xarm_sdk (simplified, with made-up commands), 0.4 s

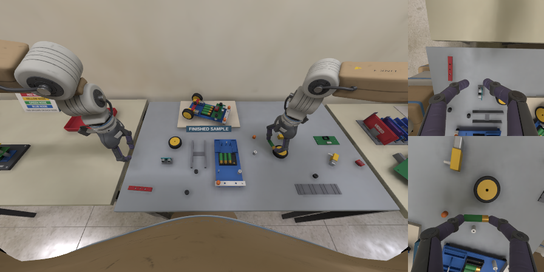R 413 -296 871, 1 0 -100, -96 -28 0, 43, tips 0 -29 146, 0 30 146. L 338 268 935, 1 0 -100, 100 7 1, 26, tips 0 22 146, 0 -21 147. Base. Head 0 54. Camera 94 -1 1375, 58 0 -81, 0 -100 0
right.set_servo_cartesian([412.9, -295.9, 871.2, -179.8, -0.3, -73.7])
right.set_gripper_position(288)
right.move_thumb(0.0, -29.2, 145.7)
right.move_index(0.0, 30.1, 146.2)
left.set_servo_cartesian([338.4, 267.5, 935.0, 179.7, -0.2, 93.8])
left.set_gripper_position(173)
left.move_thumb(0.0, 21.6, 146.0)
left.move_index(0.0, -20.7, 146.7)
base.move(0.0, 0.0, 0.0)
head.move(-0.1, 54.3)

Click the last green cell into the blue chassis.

right.set_servo_cartesian([381.3, -197.4, 872.0, -180.1, -0.2, -85.1])
right.set_gripper_position(188)
right.move_thumb(0.0, -13.6, 141.1)
right.move_index(0.0, 7.1, 139.4)
left.set_servo_cartesian([338.5, 268.1, 935.1, 179.6, -0.1, 93.8])
left.set_gripper_position(172)
left.move_thumb(0.0, 22.0, 146.6)
left.move_index(0.0, -20.6, 147.0)
head.move(0.0, 54.3)
